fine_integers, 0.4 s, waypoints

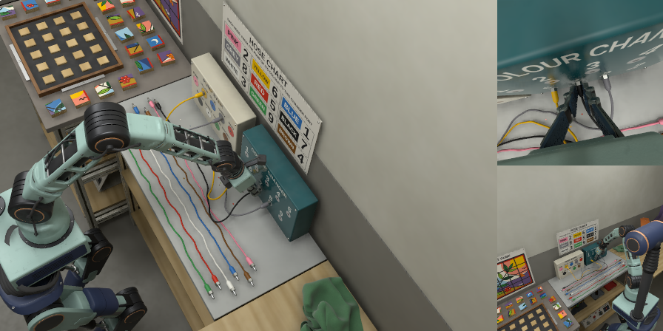R 601 -200 72, 42 -4 -91, -9 -100 0, 14. Base. Camera -12 -875 1543, 37 42 -83, 81 -58 6
60061,-19998,7183,30468,-1301,6727,1442,0,0,0

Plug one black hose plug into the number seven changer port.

59869,-19999,7175,30511,-1308,6598,2959,-37,1,-3
